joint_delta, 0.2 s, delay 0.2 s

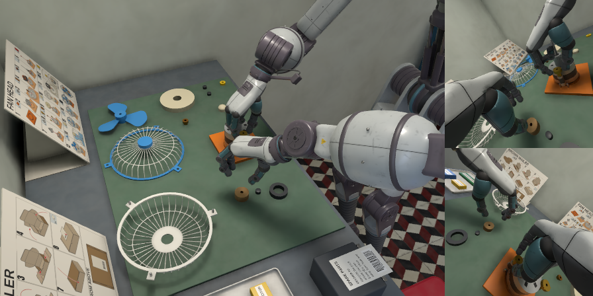R joints 28 27 -35 124 13 -88 35, 556 -76 107, -1 -1 -100, 98 17 -1, 12, tips 19 34 153, 25 79 155, 8 54 86. L joints 89 50 -109 110 35 -23 46, 632 72 103, 14 -16 -98, -65 73 -21, 44, tips 21 -26 153, 34 -90 154, 9 -90 154. Torso joints 549. Base. Camera 943 701 844, -28 -68 -68, -92 40 -2

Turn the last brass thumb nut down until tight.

R501515508497545532462488t505528491i503475491m500500501 L500500500500500500500499t500500500m500500500 B500500500
